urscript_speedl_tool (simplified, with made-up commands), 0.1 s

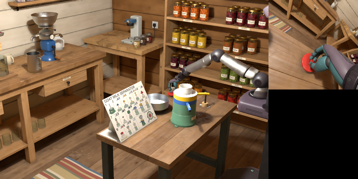R 324 1136 2638, 0 100 0, -75 0 66, 7, tips 16 36 123, 24 57 124, 6 59 125, -10 40 63, -21 40 56. Base. Camera 1178, 0 39 92, 100 0 0

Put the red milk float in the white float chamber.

speedl(in_tool([0.113, -0.107, -0.189, -0.01, 0.00, -0.23]), a=5)
rq_move(255)
set_thumb([0.000, 0.000, 0.000])
set_index([0.000, 0.000, 0.000])
set_middle([0.000, 0.000, 0.000])
set_ring([0.000, 0.000, 0.000])
set_little([0.001, 0.005, -0.016])
set_base([0.000, 0.000, 0.00])
